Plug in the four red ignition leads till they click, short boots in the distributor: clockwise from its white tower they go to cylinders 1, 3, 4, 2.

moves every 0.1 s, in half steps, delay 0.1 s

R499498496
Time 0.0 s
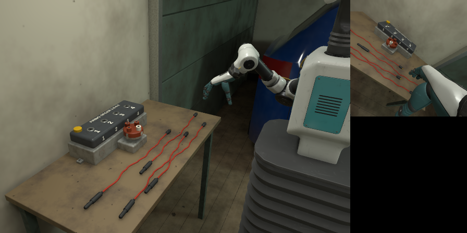C527 R553624528500600500411500545096t515488623i521606624m504606625r487607622l472604602e637619541

hold
Ri501500500r500489501l500498501
R499496498i502500500m501500500r500458494l502476507
Rm502500500r502436467l506446496
Rm502500500r503448447l507438468
Ri501500500r502475456l504461454
Rl502488462
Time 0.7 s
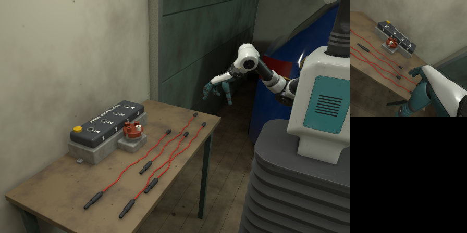C527 R553624529500600500411500545096t515488623i523606624m506606625r489543592l477551599e637619541

Rl500500484
Rr500501495l501500495
B500500503
B499499509
Rl500501499 B498498519
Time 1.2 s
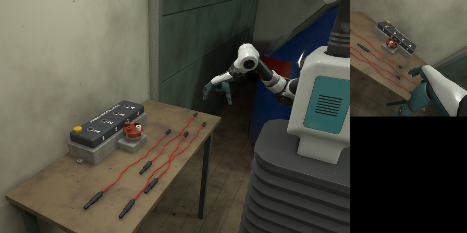C527 R553624528500600500410500545096t515488623i524605624m506606625r490540567l479538561e637619541

B497496529
B496495538
B495494547
B494493556
B493492563
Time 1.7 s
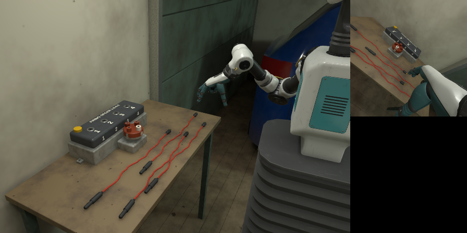C527 R546624522500600500406500534096t515488623i524605624m506606625r490540566l479539560e627619544

B493491569
B492490574
B492489580
B491489584
B492489585
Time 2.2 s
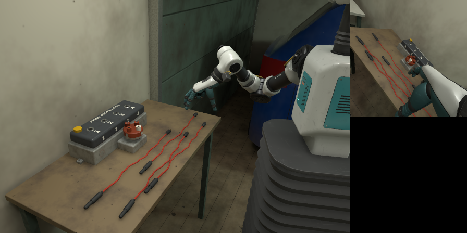C527 R530624503500600500400500507096t515488623i524605624m506606625r490540566l479539560e600619547

B491489587
B491489586
B491489585
B492489582
B492489580
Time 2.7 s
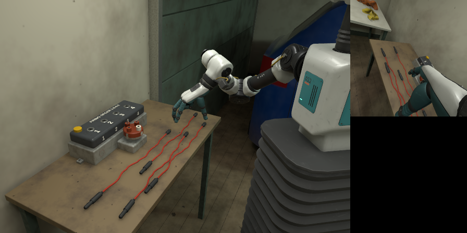C527 R521624480500600500402500479096t515488623i524605624m506606625r490540566l479539560e578619542

B493490574
B493491569
B494492562
B494493556
B495494547
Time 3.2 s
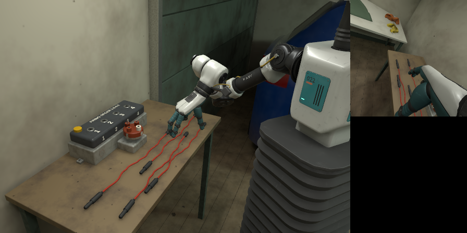C527 R518624458500600500411500455096t515488623i524605624m506606625r490540566l479539560e558619532

B496495537
B497496528
B498498519
B499499510
hold
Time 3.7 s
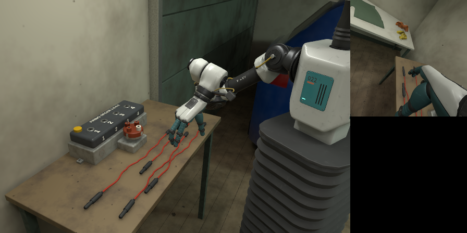C527 R519624447500600500417500444096t515488623i524605624m506606625r490540566l479539560e549619525

hold
hold
R505492490494502496500
R506486483488504490500
R510480470479506484500
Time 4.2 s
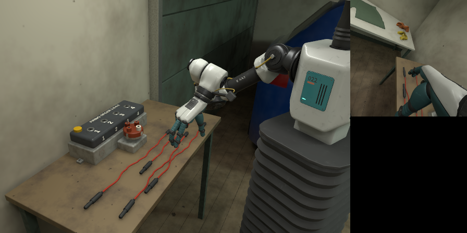C527 R519624446501600499417500444096t515488623i524605624m506606625r490540566l479539560e548619525

R512476463476508481500
R513474456471508479500
R513472456469510475500
R513472456467510474500
R513470456467510476500
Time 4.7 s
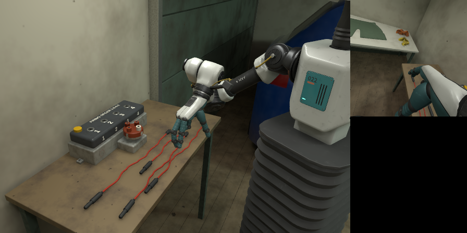C527 R522618436517596477414503449096t515488623i524605624m506606625r490540566l479539560e547619522

R513470455467510476500
R513468455467510476500
R513468455467510474500
R513468456467508476500
R512468457467508476500
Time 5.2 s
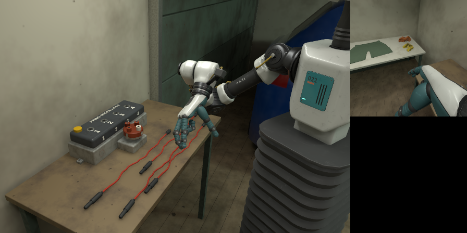C527 R526611425533580450411509455096t515488623i524605624m506606625r490540566l479539560e547622518

R510468458467510476500
R508466459467510474500
R508464460467510474500t500505501i500493501m500494500
R507462461467510476500t500512501i500485501m500488500
R505462462469510475500t500512501i500486501m500488500
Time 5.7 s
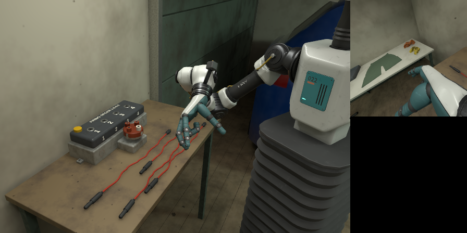C527 R528602414543554428410516459096t515489623i524604625m506605625r490540566l479539560e550626513

R502466467470508473500t500513500i500489500m500488500
R501470474473506469500t500512500i500489500m500488500
R498474477475504467500t500513500i500489500m500488500
R499474479476504466500t500513500i500489500m500488500
R497472480476504466500t500511500i500488500m500488500
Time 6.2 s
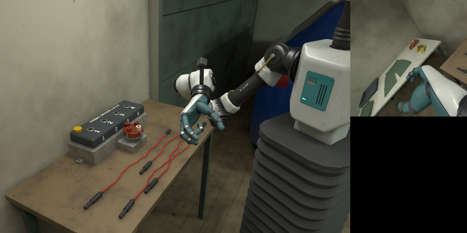C527 R528593406548524415413528459060t515509624i524582626m506585625r490540566l479539560e553630508

R497470482476504466500t500510500i500490500m500488500
R494470485475504467500t500508500i500494500m500495500
R493470488476504466500t500502500i500497500m500495500
R491470488476504466500t500503500
R489470489476504466500t500503499i500497499m500497499r500500499
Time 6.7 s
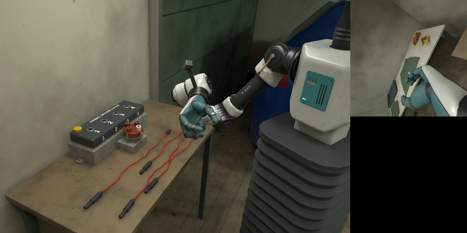C527 R526584402546489412424546454033t515522624i524569626m506571625r490540566l479539560e556634502

R491470493475506467500t501513497i499493498m500494498r500500497l500500498
R490470495475506467500t500501500i500501500m501500500r501500500l501500500
R489470498476504466500i500502501m500501501r500500501
R485470499476504466500l500500501
R483472500476504466500
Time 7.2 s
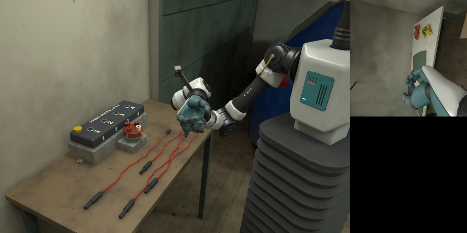C527 R523577401537461415435555447026t515527624i523568625m506568625r490540566l479539559e559636499

R484474502475504467500
R482474503475504467500
R482476505476504466500
R481478505476504466500
R479480508476506466500
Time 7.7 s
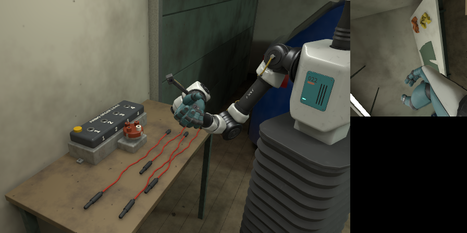C527 R517570402519436425450560437029t515525624i523568626m506569625r490540566l478539560e562638495

R478482509475506467500
R478484510475504467500
R476488511476504466500
R475490514476504466500
R472494517475504467500
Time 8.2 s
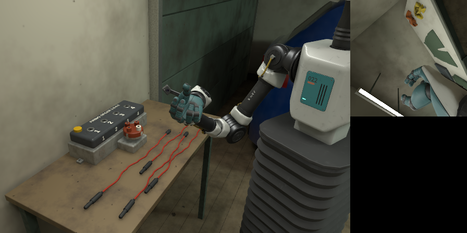C527 R509566405492419441467558425029t515525624i523568626m506569625r490540566l478539560e566641492

R470498518473502468500
R468500518472502470500
R469504520472502470500
R470506522472502470500
R470510522471502468500
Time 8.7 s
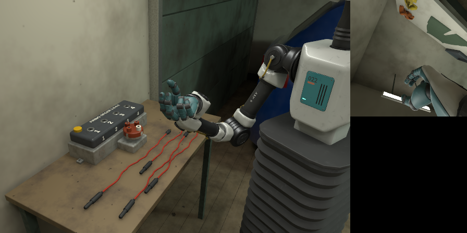C527 R500566411471413460479547415029t515525624i523568626m506569625r490540566l478539560e569642490

R470510522471502468500
R472512523472500470500
R472514523472500470500
R472516523472502470500
R472516523472502470500
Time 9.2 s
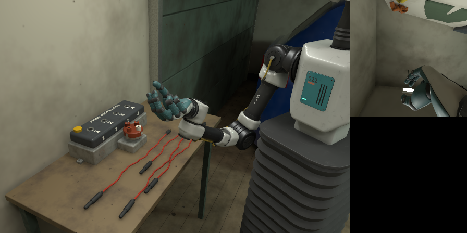C527 R492570417447417480489530405029t515525624i523568626m506569625r490540566l478539560e575644486

R474516523470502471500
R477516524472502470500
R477518524471502468500
R480518525471502468500
R480520525472502470500
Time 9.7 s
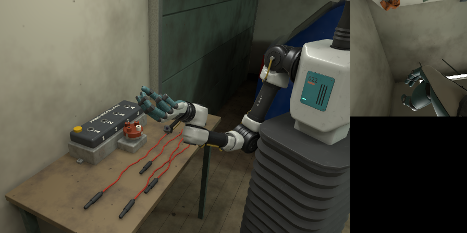C527 R484575424427432500492508401029t515525624i523568626m506569625r490540566l478539560e579645482

R482520526472502470500
R482522526472500470500
R484524525472500470500
R486524525472502472500
R491514523477504479500e514500482
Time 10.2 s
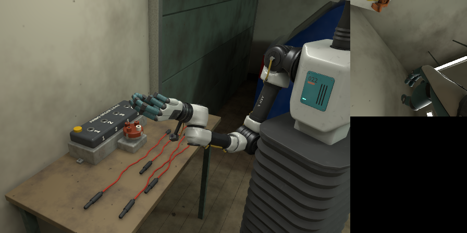C527 R477582432412455515491485401029t515525624i523568626m506569625r490540566l478539560e581646481

R497506514486502486500e524500463
R500506504492500490500e520498467
R500506500492500490500
R500504504492500490500
R498504507492500490500
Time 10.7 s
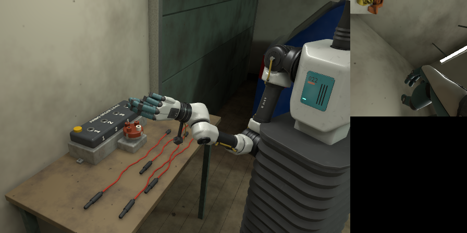C527 R475587435407470520487475404029t515525624i523568626m506569625r490540566l478539560e585646476

R499504509490500491500
R497514514483502483500
R493522522476502477500
R493526526472502472500
R494528528472504472500
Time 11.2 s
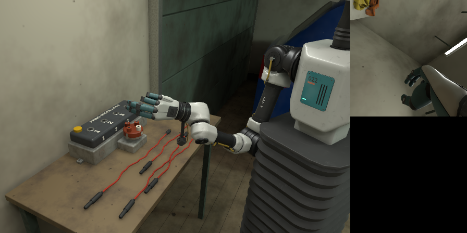C527 R473592440404488524482463409029t515525624i523568626m506569625r490540566l478539560e584646480

R494534528470510473500
R494540530469516475500
R494542530470520477500
R497542531471520479500
R499544530471520479500
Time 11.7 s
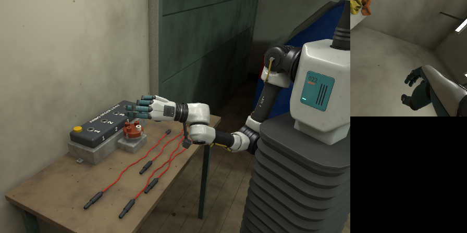C527 R471602447406513533465449422029t515525624i523568626m506569625r490540566l478539560e584646483

R501544530471520479500
R502542529471520479500
R502544529470520477500
R504544528472520476500
R505544530472520476500
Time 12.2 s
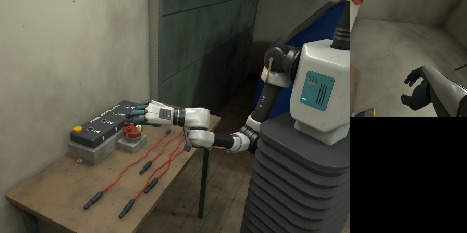C527 R471616456419542541441440446029t515525624i523568626m506569625r490540566l478539560e585647484

R507544529471520479500
R506542528473520480500
R506526517482514487500
R504508505493506494500
hold
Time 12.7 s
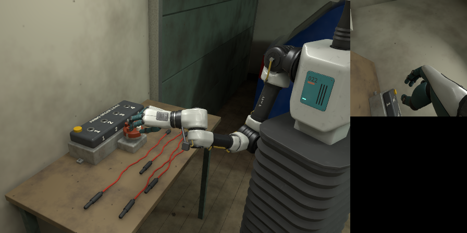C527 R473626462433562541426441468029t515525624i523568626m506569625r490540566l478539560e584646485

hold
R502496499
R502506506494504496500
R505524518482512487500
R508540527474518482500
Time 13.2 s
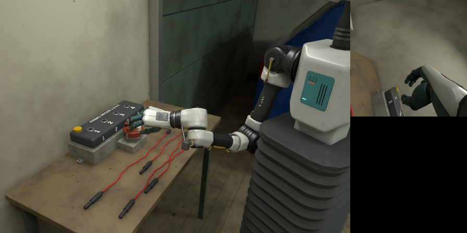C527 R473628464437567540422443473029t515525624i523568626m506569625r490540566l478539560e584646485

R509546531471520479500
R509546531470520477500
R508544531470520477500
R508546531472520476500
R508548531472520476500
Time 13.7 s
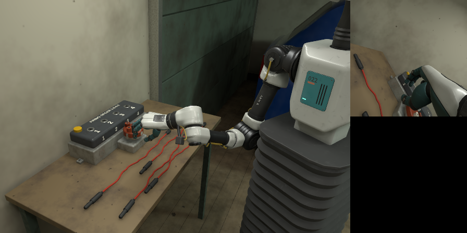C527 R476642471458586529410456501029t515525624i523568626m506569625r490540566l478539560e580646492

R509546531473520478500
R508546533471520479500
R508546531471520479500
R508546533470520477500
R509548531472520476500
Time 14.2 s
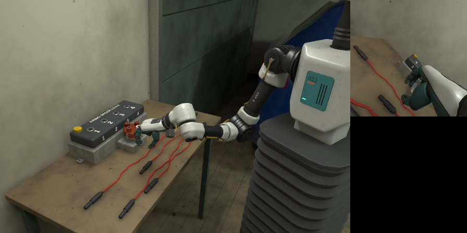C527 R478655479479597511406477526029t515525624i523568626m506569625r490540566l478539560e576643504

R508548531473520478500
R505548526473518480500
R507546523477516483500
R504544516483512489500
R504544509492506495500
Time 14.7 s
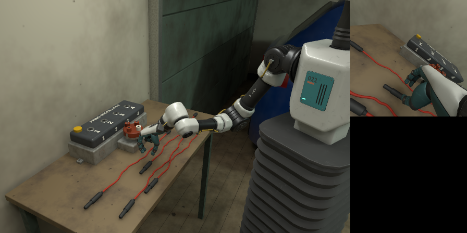C527 R480666485495600493409498541029t515525624i523568626m506569625r490540566l478539560e574640515

R503538503
R502526499
R501514497
hold
hold
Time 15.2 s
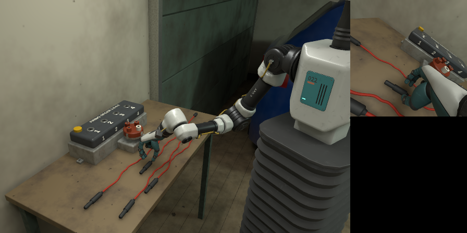C527 R480674485496600491409500543029t515525624i523568626m506569625r490540566l478539560e576640516

hold
hold
hold
R501496497
R503494497
hold
R501496497
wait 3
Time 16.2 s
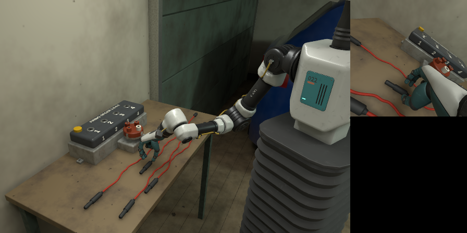C527 R480674485496600491409500542029t515525624i523568626m506569625r490540566l478539560e575640515

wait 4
R501512502502500499500
R500526504
R500534504
R501530502
R499524498
R501518497
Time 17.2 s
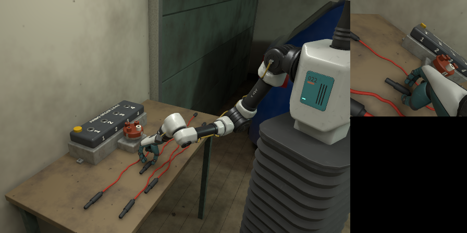C527 R480680486496600492409500542029t515525624i523568626m506569625r490540566l478539560e577641514

R501508497
hold
hold
Rt500505500i500494500m500495500
hold
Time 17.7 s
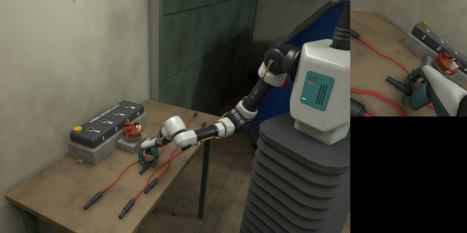C527 R480682486496600492409500542029t515525624i523568626m506569625r490540566l478539560e577642513

Rt500505500i500493499
Rt500504500i500493499m500495500
Rt500504500i500494500
Rt500499500i500501500m500496500
Rm500496500
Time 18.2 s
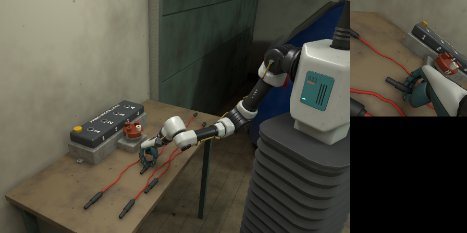C527 R480682486496600492409500542015t515530625i524560626m506561625r490540566l478539560e577642513

Rm500495500
Rt500506499i500496500m500499500
Rt501515496i499492498m500497498r500500497l501500498
Rt502523493i498489497m500494497
Rt502522492i498489496m500492496r500500497l501500497
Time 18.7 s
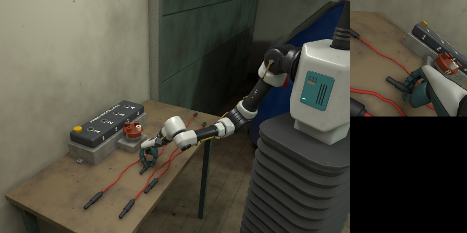C527 R480682486496600492409500542013t515532624i524559625m506560625r490540564l479539558e577642513

Rr500500497
Rm499491496r500500497l501500498
Rt502520493r500500497l501500498
Rr500500497l500500498
hold
Rr500501497l500500498
R502492499
R502482499
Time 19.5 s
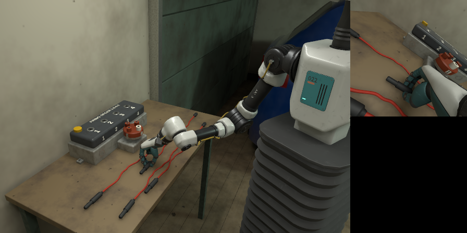C527 R480682486496600492409500542012t515532624i524559625m506560625r490540559l479539554e577642513

R498464501502500499500r500501498l500501498
R496442506504498499500
R490428514511494496500
R485424527523488493500r499502499l500501499
R480428538530484489500
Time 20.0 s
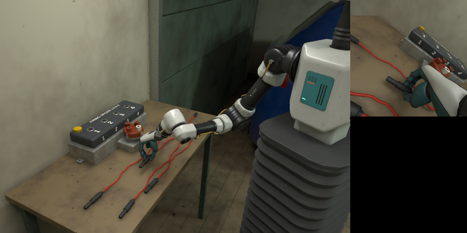C527 R479671488498600497408500540012t515532624i524559625m506560625r490541556l478541551e572638517

R476430543536482487500
R477432545536482487500
R477434547536482488500
R478434549537482490500
R476434550538482492500
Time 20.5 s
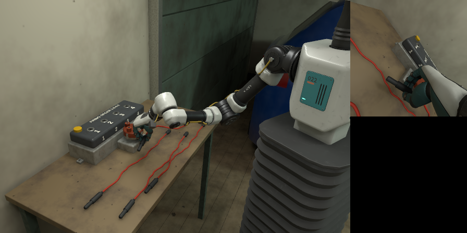C527 R473656499506597524404499527012t515532624i524559625m506560625r490543556l478541551e562633518

R475436552538482494500
R474438555539482496500
R475438559537482497500
R476442560537482497500
R473446564537482497500
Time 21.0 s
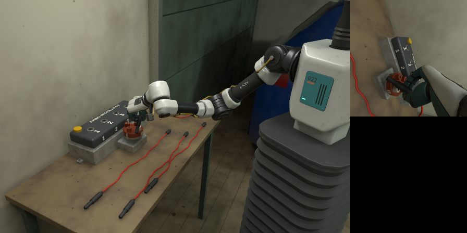C527 R467641514505584554401499511012t515532624i524559625m506560625r490543556l478541551e555628520

R472452566540482498500
R472462566538482498500
R472470568539482500500
R474480568537482503500
R474486568538482505500
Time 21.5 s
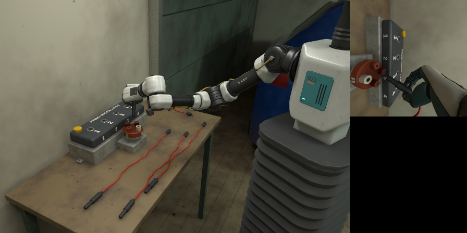C527 R459630532496563578400500496012t515532624i524559625m506560625r490543556l478541551e553621528

R475494565537482507500
R474500568539482507500
R475504565537482507500
R474508568537482507500
R477510562534482506500
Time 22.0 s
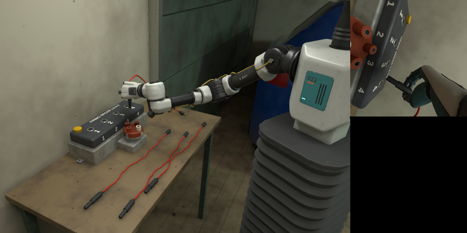C527 R450628551479531593402498479012t515532624i524559625m506560625r490543556l478541551e558615541

R479514557530484506500
R482516548523488504500
R485520540516492503500
R489520528510494503500
R494516517505496502500
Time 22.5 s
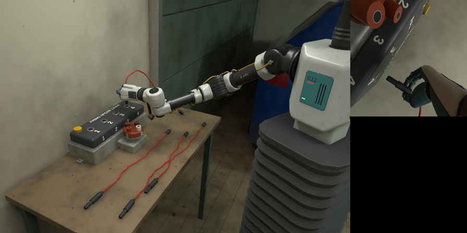C527 R445632563469511594405500469012t515532624i524559625m506559625r490543556l478541551e559614543

R499510509503498501500
hold
R502498499
hold
hold
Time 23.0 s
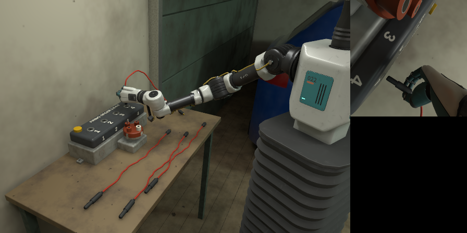C527 R444635566467509594406500467012t515532624i524559625m506559625r490543556l478541551e559615542

Rt501520493i498488495
hold
hold
R501492497
hold
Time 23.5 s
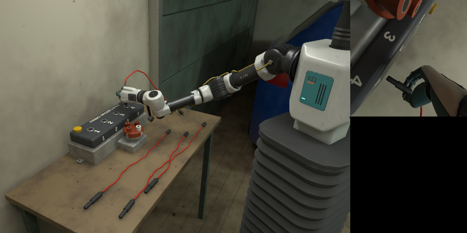C527 R444635566467509594406500467012t515532624i524559625m506559625r490543556l478541551e559615542

hold
R504496499
hold
hold
hold
